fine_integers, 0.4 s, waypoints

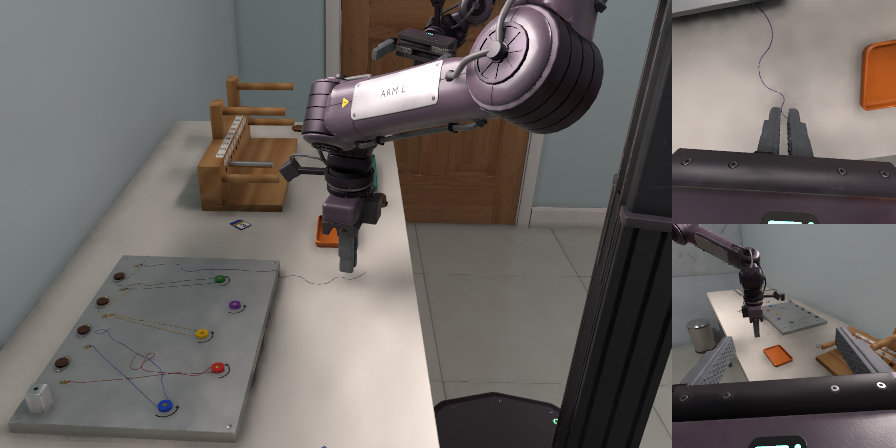R 327 -234 1039, 25 96 -7, 96 -25 10, 110. L 323 171 830, 0 0 -100, 0 -100 0, 8. Base. Camera 113 944 1327, 25 -84 -48, -96 -29 0
32729,-23403,103918,-14159,-12052,-14228,11000,32323,17148,83024,31400,-29,-25,763,0,0,0

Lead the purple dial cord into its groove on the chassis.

32730,-23404,103893,-14160,-12064,-14230,11000,32588,17335,81138,31315,-1410,-13,882,-47,53,2
